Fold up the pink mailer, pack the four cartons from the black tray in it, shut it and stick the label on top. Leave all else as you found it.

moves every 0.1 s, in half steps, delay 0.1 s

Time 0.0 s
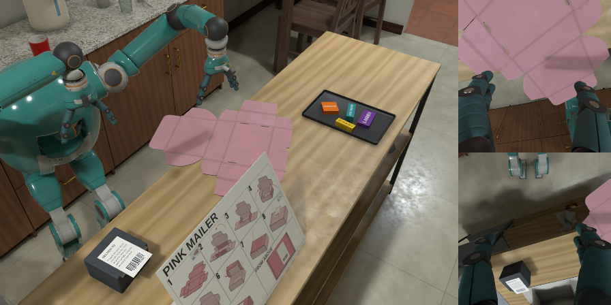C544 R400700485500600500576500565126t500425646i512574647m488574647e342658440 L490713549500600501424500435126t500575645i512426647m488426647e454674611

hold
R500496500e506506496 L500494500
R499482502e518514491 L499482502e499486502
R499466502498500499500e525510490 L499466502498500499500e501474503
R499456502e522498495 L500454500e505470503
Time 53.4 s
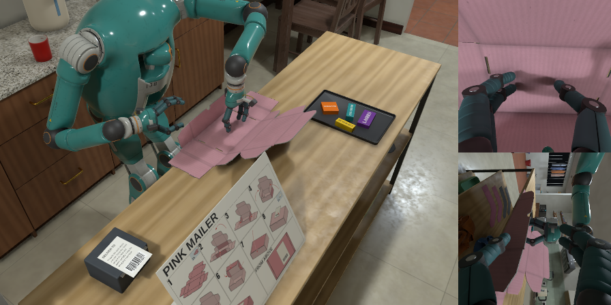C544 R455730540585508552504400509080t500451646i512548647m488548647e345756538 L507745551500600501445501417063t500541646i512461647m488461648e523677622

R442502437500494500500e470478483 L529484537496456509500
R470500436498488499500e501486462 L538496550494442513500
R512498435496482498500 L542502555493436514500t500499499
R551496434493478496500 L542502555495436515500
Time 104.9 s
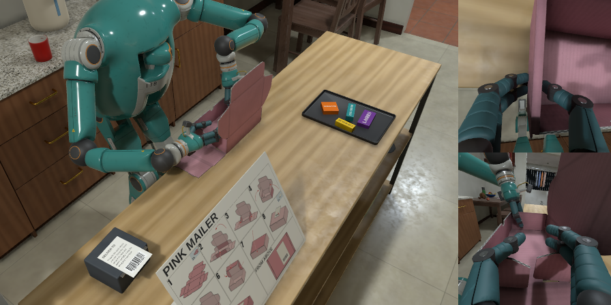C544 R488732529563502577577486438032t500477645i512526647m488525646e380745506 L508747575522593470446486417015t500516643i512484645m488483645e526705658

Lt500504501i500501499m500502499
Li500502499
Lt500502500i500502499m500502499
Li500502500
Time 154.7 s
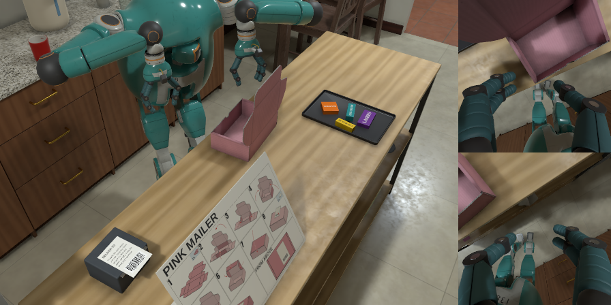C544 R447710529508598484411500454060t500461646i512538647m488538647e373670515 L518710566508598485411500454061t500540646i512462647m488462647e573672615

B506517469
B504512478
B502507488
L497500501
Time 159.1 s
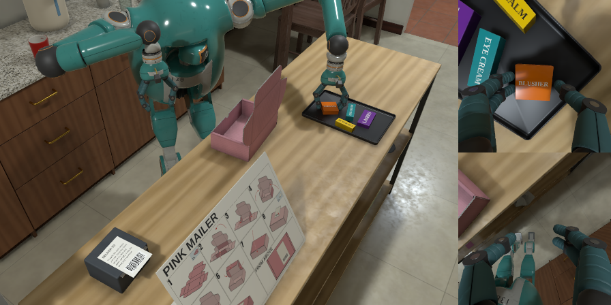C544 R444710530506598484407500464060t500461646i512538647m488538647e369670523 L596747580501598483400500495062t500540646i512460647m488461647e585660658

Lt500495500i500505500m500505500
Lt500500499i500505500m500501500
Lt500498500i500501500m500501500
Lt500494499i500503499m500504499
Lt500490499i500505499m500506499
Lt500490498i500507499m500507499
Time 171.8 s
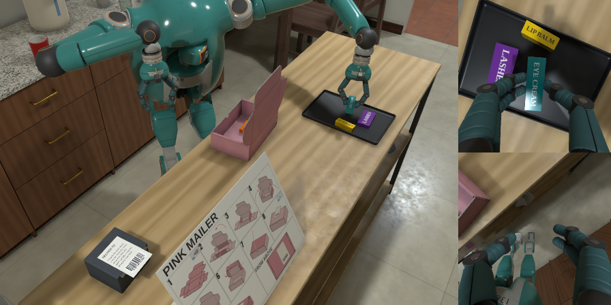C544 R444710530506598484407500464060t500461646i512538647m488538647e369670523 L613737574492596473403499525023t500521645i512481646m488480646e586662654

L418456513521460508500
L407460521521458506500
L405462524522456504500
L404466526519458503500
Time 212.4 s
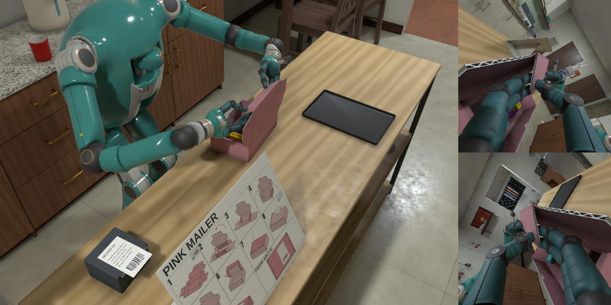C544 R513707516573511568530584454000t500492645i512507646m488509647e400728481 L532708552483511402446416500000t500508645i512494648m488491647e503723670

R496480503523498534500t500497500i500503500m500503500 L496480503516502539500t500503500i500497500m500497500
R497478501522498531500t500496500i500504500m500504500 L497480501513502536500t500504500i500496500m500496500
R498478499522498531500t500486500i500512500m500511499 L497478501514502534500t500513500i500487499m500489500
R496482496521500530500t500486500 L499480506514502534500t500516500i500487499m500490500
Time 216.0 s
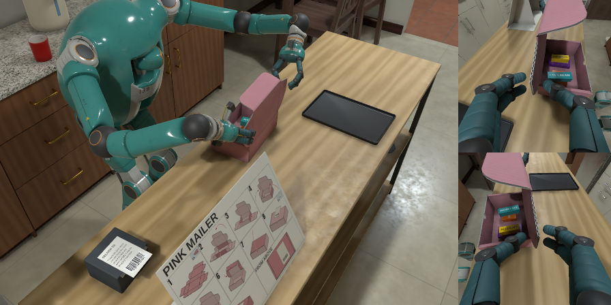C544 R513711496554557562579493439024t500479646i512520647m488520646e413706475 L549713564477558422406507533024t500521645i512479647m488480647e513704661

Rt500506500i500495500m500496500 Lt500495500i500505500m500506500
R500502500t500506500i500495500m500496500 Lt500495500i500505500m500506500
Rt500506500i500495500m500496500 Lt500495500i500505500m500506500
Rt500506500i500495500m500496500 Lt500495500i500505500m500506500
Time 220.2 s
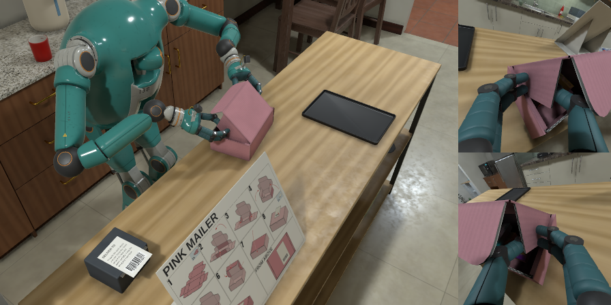C544 R497727519593537509500522403000t500493646i512509647m488511646e381729478 L521729565543537418418477447020t500519646i512482646m488482647e496723686

L457498528t500505500i500496500m500496500e477508524
L459498533t500513500i500488500m500488500e466524528
L471496539t500520500i500480500m500480500e461522534
L502490559t500525500i500475500m500475500e456498556
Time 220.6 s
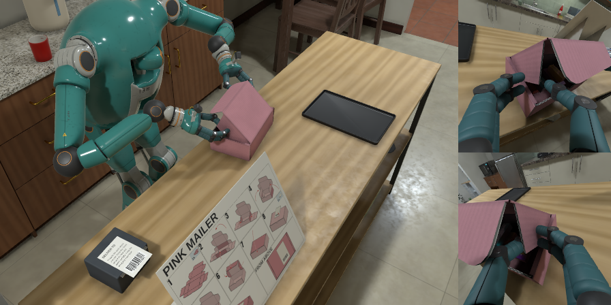C544 R497727519593537509500523403000t500493646i512509647m488511646e381728478 L512728572543538418418477447037t500528646i512474647m488474646e491725691

L533484572501502503500t500526500i500473500m500473500e466450581
L547482559503508508500t500526500i500472500m500473500
L551480532506514514500t500519500m500480500
L552480504510518521500t500511499i500489499
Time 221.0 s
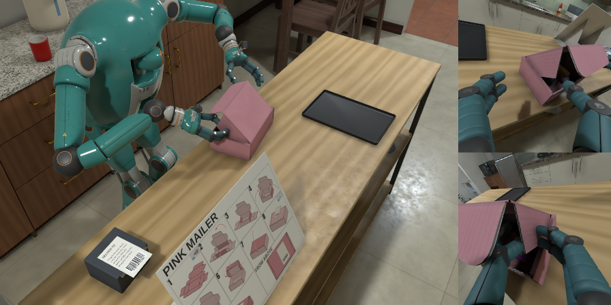C544 R497727519593537509500522403000t500493646i512509647m488511646e381728478 L518725585538541417417475450101t500560646i512441647m488441647e485715706

L551480483511518523500t500506499
L553480475510518525500e547450463
L555480471511522528500i500499500e546504443
L555480465513526533500t500500501e554524422
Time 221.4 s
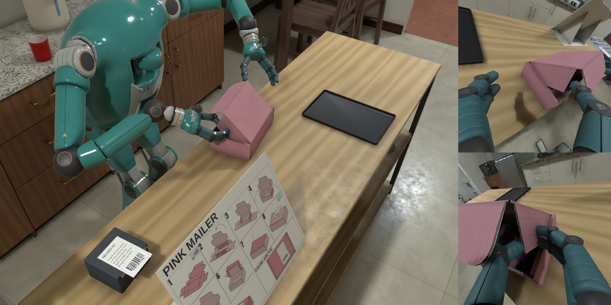C544 R497727519593537509500523403000t500493646i512509647m488511646e381729478 L528721583521551417416465458116t500567645i512435646m488434647e495695703

Rt500511495m500494498 L555478461514530534500t500499500
L557480457514532534500t500499500
L555480458513528533500
L548486457513524531500
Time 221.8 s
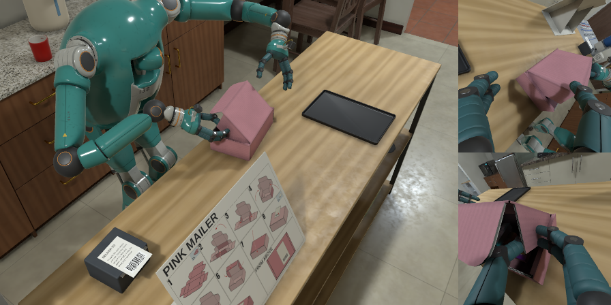C544 R497727519593537509500523403000t500493646i512509647m488511646e381729477 L542715573484561422421445474116t500567645i512434647m488434647e508699682

L535496457511520523500
L515508456508514515500
L497520456505506507500
L487528455
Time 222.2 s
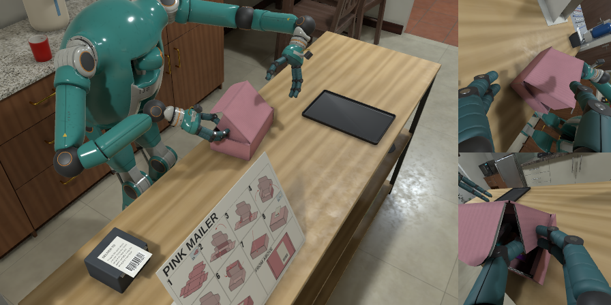C544 R497727519593537509500523403000t500493646i512509647m488511646e381729478 L546715565464561429427435480116t500567645i512434647m488434647e515696657

L480532454
L477532453
L475532452
L476532454
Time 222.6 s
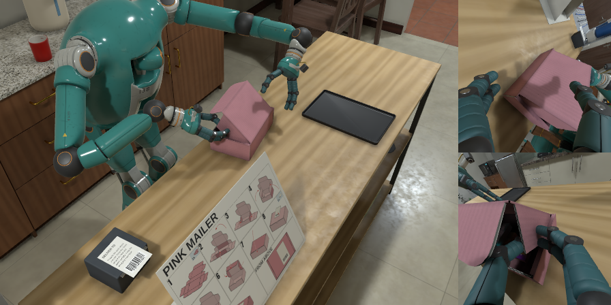C544 R497727519593537509500523403000t500493646i512509647m488511646e381729478 L542722553464562430427434480116t500567645i512434647m488434647e515699650

L476532454
L477530453499500502500
L484522465
L492510485
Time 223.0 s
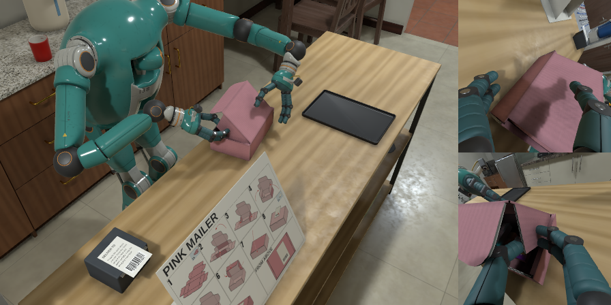C544 R497727519593537509500523403000t500493646i512509647m488511646e381729478 L536729543463561430428434480116t500567645i512434647m488434647e514703644

hold
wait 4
L502500501
hold
hold
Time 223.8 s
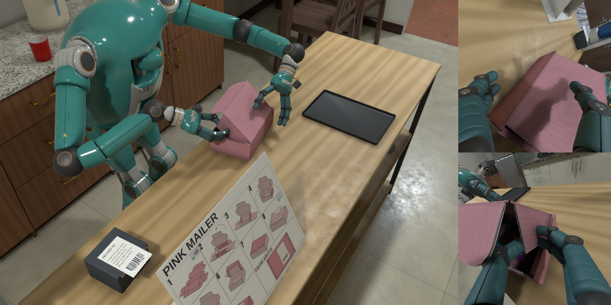C544 R497727519593537509500523403000t500493646i512509647m488511646e381729477 L536729542463561430428434480116t500567645i512434647m488434647e514704643

L499498502t500501500m500499500
L492498512502494501500
L484498523503488504500t500496500i500504500m500503500
L483498525503488504500t500487500i500512500m500511500
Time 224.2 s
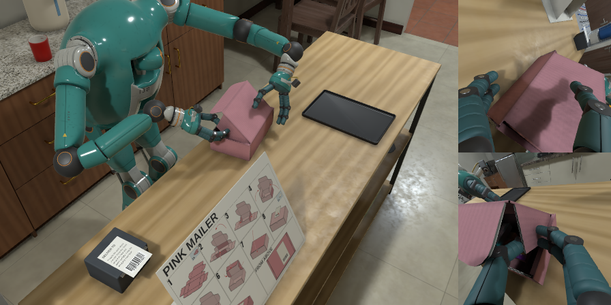C544 R497727519593537509501523403000t500493646i512509647m488511646e381729477 L535729544465562430429434477117t500568645i512434647m488433647e514704645

L484500519501490503500i500512500m500511500
L489502508498496499500t500491500i500510500m500511500
L495504502497502496500m500504500
L497506496497506496500t500500501i500501500m500499500
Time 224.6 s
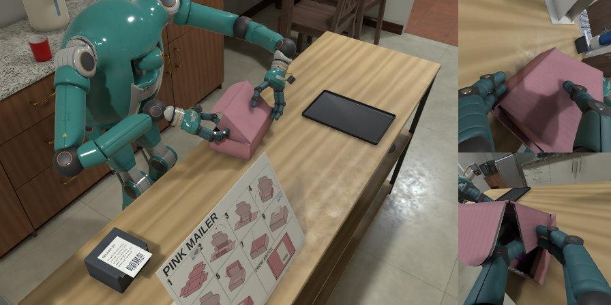C544 R497727519593537509500523403000t500493646i512509647m488511646e381729477 L532729547469562428430434473091t500555646i512447647m488446647e513706653

L498508495498506495500t500502501i500504500m500503500
L498506495498504495500t500489501i500513500m500514500
Rt500508496i500495499m500496499 L497506496498504495500t500477499i500520499m500522499
Rt500503499i500498500m500499500 L497506496498504495500t500499499i500497500m500499500
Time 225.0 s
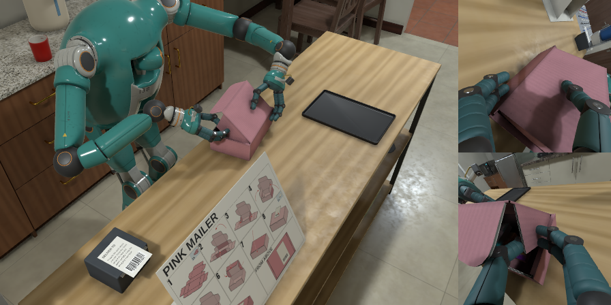C544 R497727519593537509501523403000t500493646i512509647m488511646e381729477 L532730546469562428427436477079t500550647i512455647m488453647e513706653

Rt500499500i500501500m500501500 L497508496498504495500t500507498m500491499
R504502497t500498500i500502500m500502500 L497510496498506495500t500513498i500488500m500487499
R504500497t500497500i500504500m500504500 L496508496498506495500t500509499m500495500
R501496498t500496500i500505500m500505500 Lt500506499m500499500
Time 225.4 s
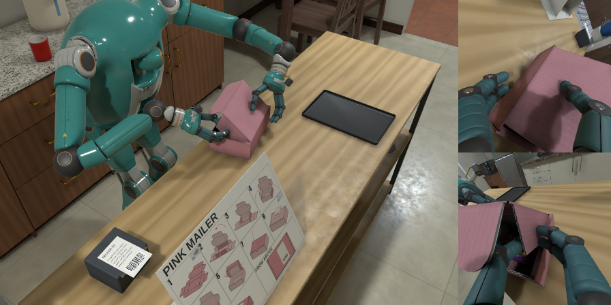C544 R497728519592537509501523403004t500491646i512511647m488513646e381729477 L531732546468561428424438481086t500552645i512450647m488448646e513707652

R500496500t500490499i500508499m500509500 L496504498499502497500
R500496500i500505499m500506500
R499496502i500503500m500502500 Lt500500501
R489496504m500498500 Lt500498501
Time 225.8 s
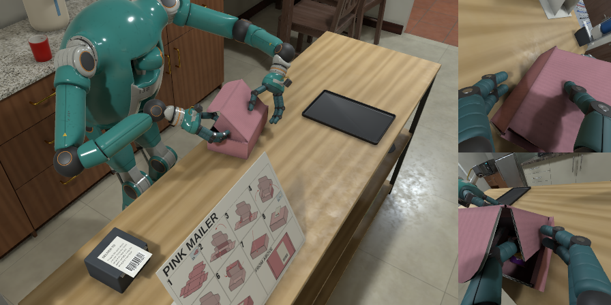C544 R497727519592537509501523403020t500482646i512517646m488520646e381728477 L531732545468561428423439482091t500557644i512449646m488448646e513708652

R476498508t500498500 Lt500497501
R460498513t500499500 Lt500496501
R451496518t500496500i500505500m500504500 Lt500495501
R454496513505504503500t500488500i500513500m500513500 Lt500495501
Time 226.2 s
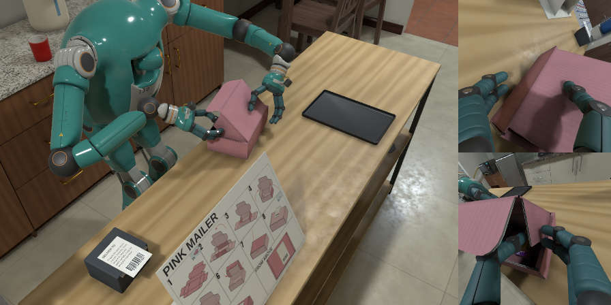C544 R491726521592537509501523403021t500480645i512518647m488518646e378728477 L531732545468561428423439482090t500556645i512449646m488448646e513708652

R462492501510506507500t500484500i500517500m500517500
R476480477521514515500 Lt500495500
R490468457536522522500m500507500
R499460457541526525500t500498500
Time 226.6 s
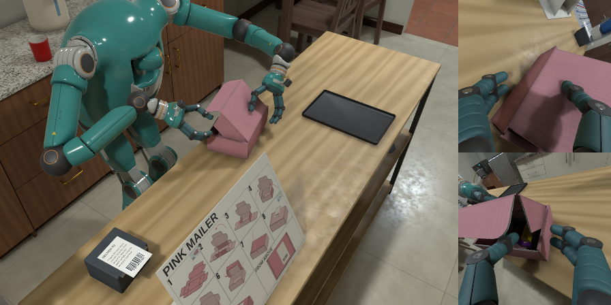C544 R483723518590544507490535407052t500465646i512534647m488534646e373726476 L531732545468561428423439482087t500553646i512449646m488448646e513708652

R502458465540528522500
R504454482539532520500t500499500
R507450499538534517500
R509446509538536517500
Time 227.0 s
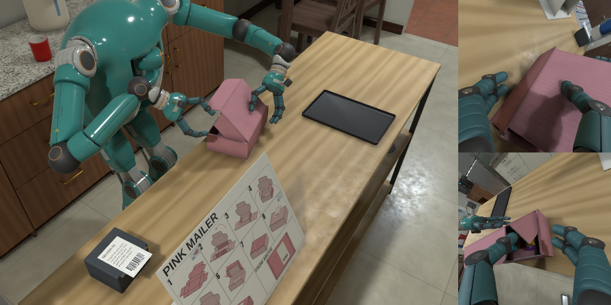C544 R484713513583556504464558427055t500464645i512536647m488535646e381720473 L531732545468561427423439482087t500553645i512449646m488448646e513708652

R509446513538536517500
R513454524538536514500 L500504500
R518464536536536513500 Lt500496501
R522476554532534512500e589460520
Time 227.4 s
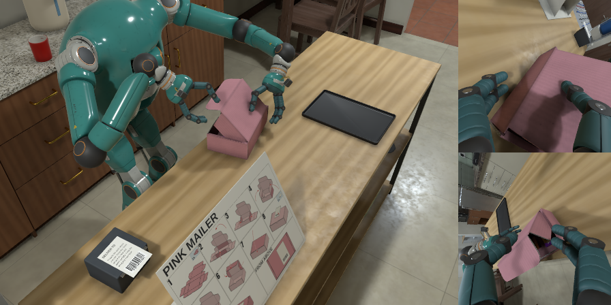C544 R486703517576565501441569459055t500463645i512536647m488535646e401715474 L531732545468561427423439482087t500553645i512449646m488448646e513708651

R527488572529532510500e582446519
R531500582527530509500e581440522
R534506589525528508500e578438528 Lt500498500
R537508592520522505500e575434533
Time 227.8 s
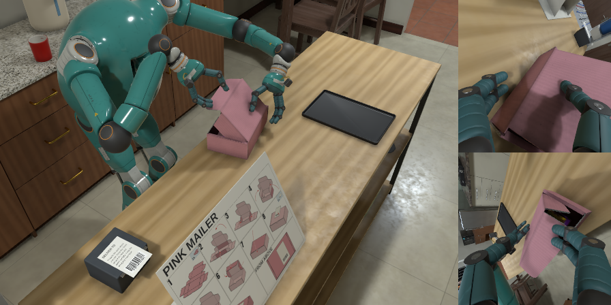C544 R492701533570571498429570489055t500463645i512536647m488535646e420704478 L531732545468561427423439482086t500552646i512449646m488448646e513708651

R539508591514514503500e571444542
R541510588508506502500e567452549
R543508584e564466556 Lt500498500
R539514571e549490554
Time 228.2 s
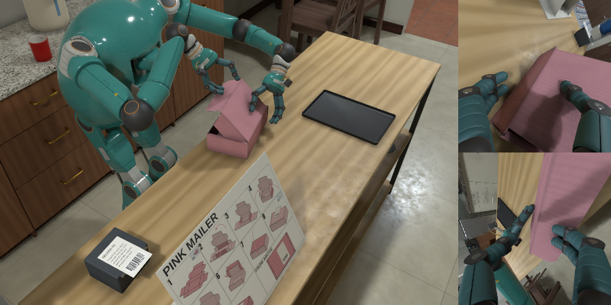C544 R501703553568573498427568502055t500463645i512535647m488535646e436691488 L531732545468561427423439482086t500552646i512449646m488448646e513708651

R530520551
R521526524502500496500 Lt500499499
R517532502501500494500
R515534492499500488500
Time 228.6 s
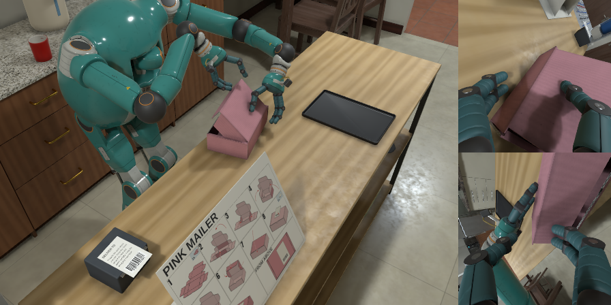C544 R506708562569572498428569502055t500463645i512535646m488535646e444691497 L531732545468561428423439482086t500552645i512449646m488448646e513708651

R514534489500500482500 Lt500495500i500505500m500505500
R512530490501500480500 L500502500499502497500m500506500
R509526491499500484500 L499504497498504495500i500505500m500506500
R504522496499498488500 L499508497498508490500i500504500m500505500
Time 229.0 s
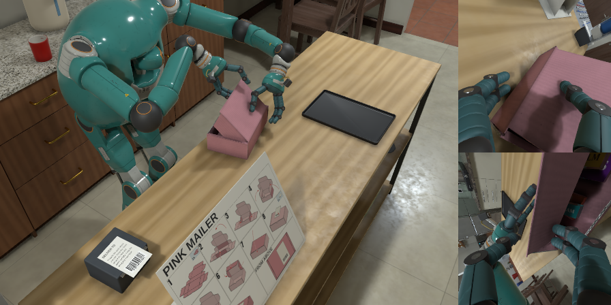C544 R509714561577564498436577502056t500463645i512537647m488535646e441697494 L531732545468561428422440483080t500550645i512453646m488453646e513708651

R500520500 L497512496497510487500i500505500m500506500
R497518501499500497500 L496514494496510487500t500495500i500505500
R497518501i500498500 L496514494495510488500t500494500
R497516501i500497500 L496514496496508489500
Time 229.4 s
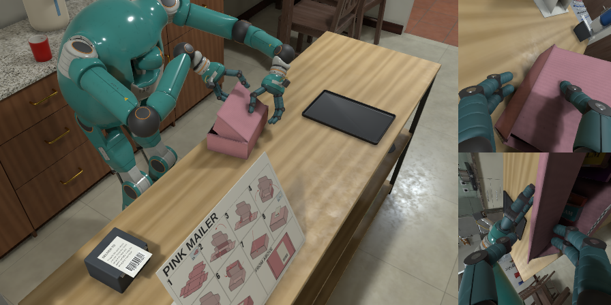C544 R509718561579561498439579502056t500463645i512538647m488535646e439701493 L530733544468561427417445491075t500550645i512458646m488458646e512708651

R496516503 L497514496498506490500t500493501
R496516503501500503500i500496500 L497514496500506491500t500493501
R497516501 L497512496500504491500t500495501i500502500m500502500
Ri500495500 L499512497t500490500i500506500m500506500
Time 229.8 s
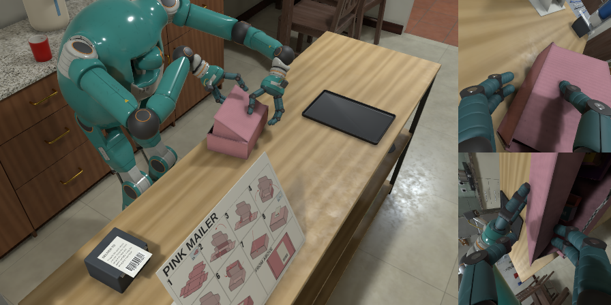C544 R508722561579562498438579502056t500463645i512538647m488535646e438704493 L530733544467561427414449496073t500549645i512459646m488459646e512709650

R500502500 Lt500483499i500511499m500511499
Lt500478498i500512498m500513498
Ri500495499 Lt500496500i500495500m500495500
hold
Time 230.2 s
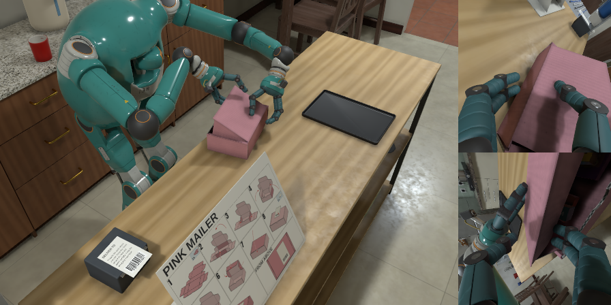C544 R507723561579562498438579502056t500463645i512537647m488535646e438704493 L530733543468560427414450496052t500539645i512470645m488470645e512709650

Lt500503501m500490501
Ri500495499
Ri500494500 L497510501502502496500t500501501
R497500501500498500500 L495512502
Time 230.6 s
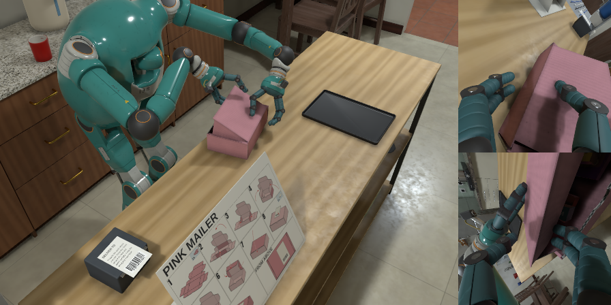C544 R507723561579562498438579502056t500463645i512537646m488535646e438704493 L530734543468561427414450496065t500542645i512460646m488460646e512709650

R487500503500494500500 L493516501
R483500503500494500500 L492520503
R481500502498494499500 L492524503t500498500
R486500502 L492524503t500497500
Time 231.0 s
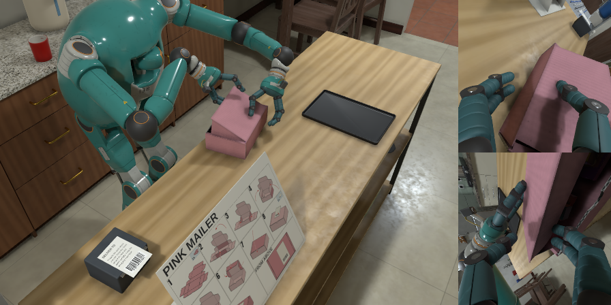C544 R505723562579562500438579500055t500463645i512535647m488535646e437705492 L530735544468560427414450496068t500544646i512460646m488459646e512710650

R496500500500498500500i500495499
Lt500496500
Lt500496500
Lt500495500
R494502499500500509500
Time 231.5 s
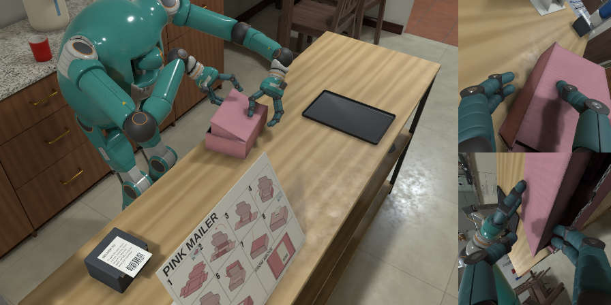C544 R503723562579562502438579499055t500463645i512536647m488535646e436705491 L529735544468560427414449496068t500544645i512460646m488459646e512711651

R482508500500498522500 Lt500495500
R476512499499498533500 Lt500494500
R471514499498498535500e513476504
R474514494498498535500 Lt500494500
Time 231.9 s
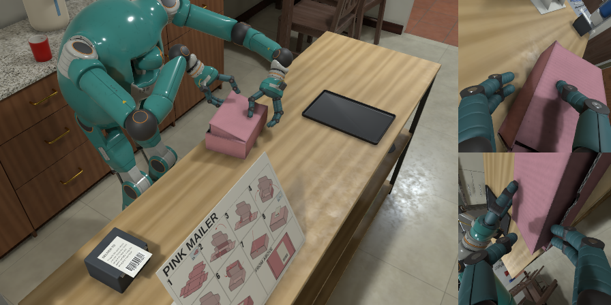C544 R500725562569573502427569498054t500463645i512533646m488535646e437703492 L529736544468560427414450496067t500544645i512460646m488459646e512711651

R479514483499498533500i500503500 Lt500494500
R483514476499500529500i500504501 L500508500
R485514472498500526500 Lt500494500
R487514471498500521500
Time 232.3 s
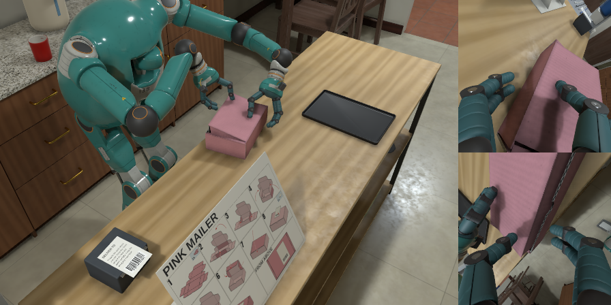C544 R495728560551586502414551497053t500463645i512532646m488535646e438699491 L529736544468561427413450496066t500543646i512460646m488459646e512711651

R491518473501500516500i500501500 Lt500494500
R494526481501500512500t500501500 Lt500494500
R497534492
R499534497
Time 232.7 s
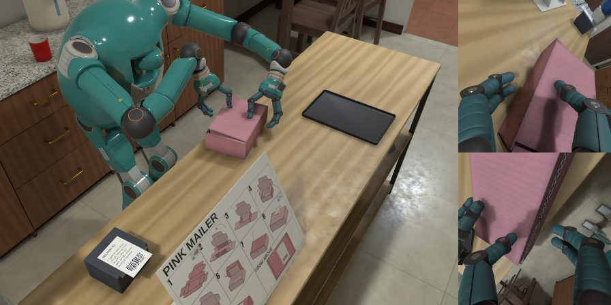C544 R492732554538593502407538497056t500462645i512535647m488535646e435700489 L529737544468561428413451496064t500541646i512460646m488459646e512711651

R500530500
R500524500t500502500 L503494504t500500499
L507488508t500503500
R503510499t500504501 L517472520t500504500
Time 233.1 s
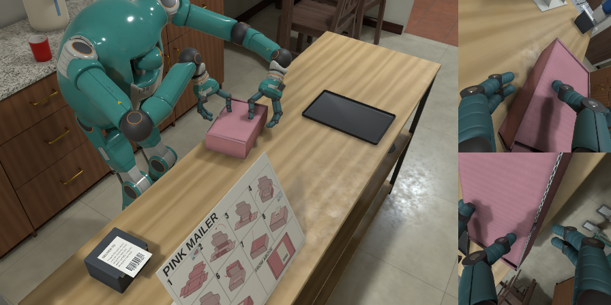C544 R491736554539592502408540497057t500461645i512535647m488535646e434702489 L529737544469562428413451496060t500537645i512460646m488459646e512711651

R503490499t500503501i500499500m500499500 L529452532t500504500
R500470496499498506500t500510500i500491500m500491500 L533440541
R496454491497494505500t500512500i500488500m500488500 L530438542t500499500i500501500m500501500
R485454477493484505500t500512500i500488500m500488500 L521448535504492509500t500490500i500509500m500509500
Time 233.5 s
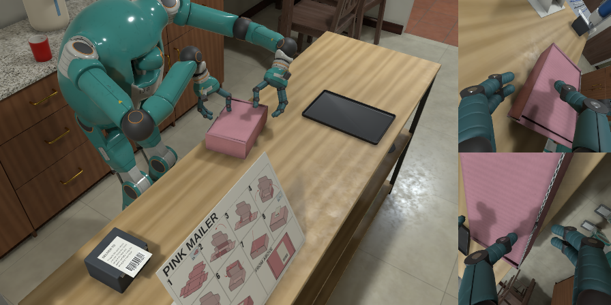C544 R491733553538593502408538496051t500465646i512533647m488533647e435700489 L534727551469562428413451496065t500541645i512460646m488459646e513706655

R474460462489470508500t500512500i500487500m500488500 L511464528507480521500t500488500i500512500m500512500
R467468450486462511500t500512500i500488500m500488500 L502478519510472534500t500488500i500512500m500512500
R465468445486458511500t500503499i500497499m500498499e461458462 L496488513513464540500t500488500i500512500m500512500
R463470444486458511500t500506498i500495498m500495498e453444459 L493492510514460543500t500490500i500511500m500511500
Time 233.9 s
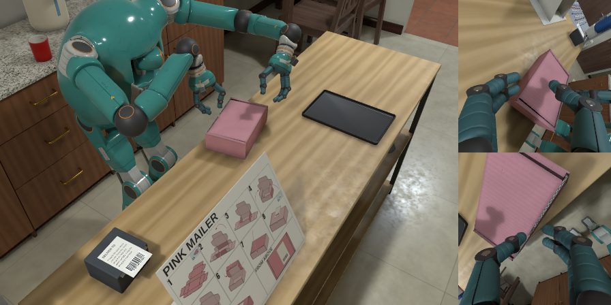C544 R487725547533594501408533479025t500478646i512520647m488520647e431692483 L537719557469561427420442486047t500532645i512468646m488468646e514701660

R462470445485458513500t500501500i500499500m500499500e453446463 L493492510513460545500t500494498i500505499m500505499
R462470445485458513500t500504500i500496500m500497500 L493492510513460546500t500497500i500502500m500502500
R463468444486458511500t500506498i500495499m500495499 L493492510513460546500t500496499i500503499m500503499
R463470444485456513500t500502501i500499501m500498501e454462475 L491496509513462549500t500488497i500509498m500509498
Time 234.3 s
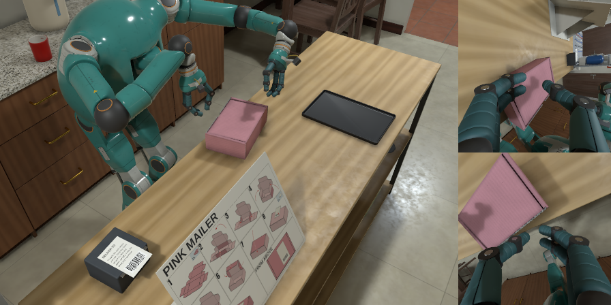C544 R478717533525597499420520443014t500484645i512514646m488515646e421682475 L535716559473559424456422456025t500521644i512479646m488478646e513699666

R463470444485456513500t500501500i500499500m500500501e451450478 L493494510512462548500t500498500i500501500m500502500
R464470446486460511500t500503499i500497499m500498499e452462480 L493494510513462546500t500492498i500506499m500506499
R464472451486462511500t500499501i500501500m500500501e456468485 L493494510512462548500t500506503i500497502m500498502
R475480465489472508500m500500501e469472491 L493494510512462548500t500506502
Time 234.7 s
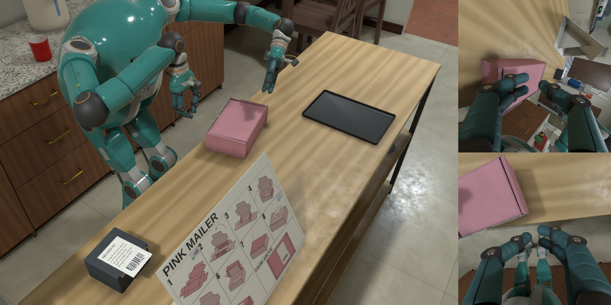C544 R470711522518598495439508421009t500487645i512512646m488513646e410673470 L534715561475557422495418442014t500515644i512483645m488483645e512697671

R489492486i500502501m500501501 L491494509512464548500m500497501
R499500497 L493494510509464549500
L493496510509464549500
L491496509511464550500
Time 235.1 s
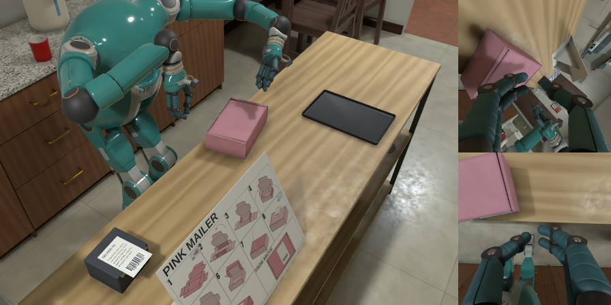C544 R466708516515599492452500412010t500486646i512513647m488513647e405670469 L532713563477554419546433442021t500520645i512481647m488482647e511695676

L493496510509464549500
L493498510508464551500
R500500500500498500500 L492498512508464551500
L492498512508466551500
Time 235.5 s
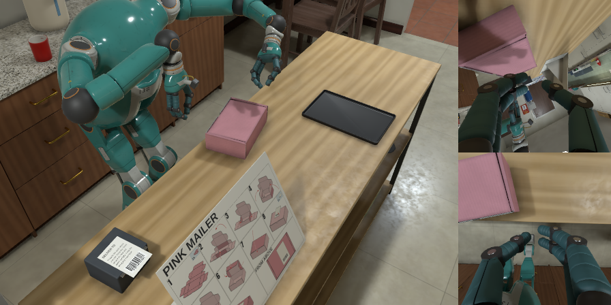C544 R466708516515599492452500412010t500486646i512513647m488513647e406670469 L530712565480552417578457454022t500520646i512481647m488481646e510691681

L491498509507466553500
L491500509507466553500e493476519
L493498510506466550500
L493498510505468552500
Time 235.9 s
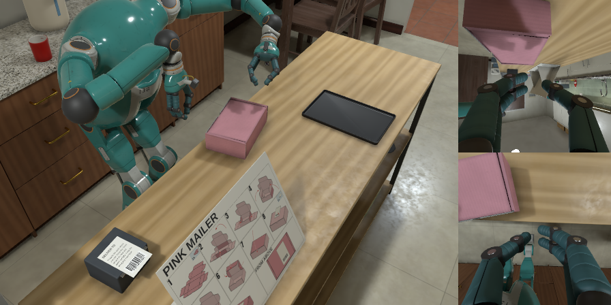C544 R466708516515599492452500412010t500486646i512513647m488513647e405670469 L528712568483549415598499480022t500520646i512481647m488481646e508687686

L493500510505468552500
L493502510507468553500
L491500509505468554500
L493502510505468554500
